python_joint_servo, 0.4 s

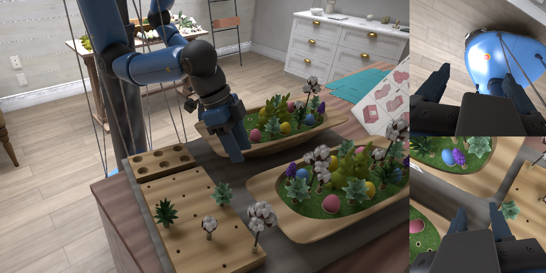R joints 6 12 99 8 -83 -15, 604 -241 957, 47 9 -88, 17 -99 -1, 41. L joints 2 -29 92 0 -62 -2, 198 220 682, 0 0 -100, 0 -100 0, 94. Torso joints 755. Base. Camera 825 -700 1339, -47 68 -57, 81 59 2
right.servo_j([0.107, 0.207, 1.733, 0.141, -1.456, -0.256])
right.gripper.move(0.041)
left.servo_j([0.040, -0.514, 1.602, 0.001, -1.088, -0.040])
left.gripper.move(0.094)
torso.move(0.755)
base.move(0.000, 0.000, 0.000)

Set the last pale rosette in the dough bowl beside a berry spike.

right.servo_j([0.287, 0.237, 1.616, 0.282, -1.411, -0.563])
left.servo_j([0.041, -0.514, 1.601, 0.001, -1.088, -0.042])
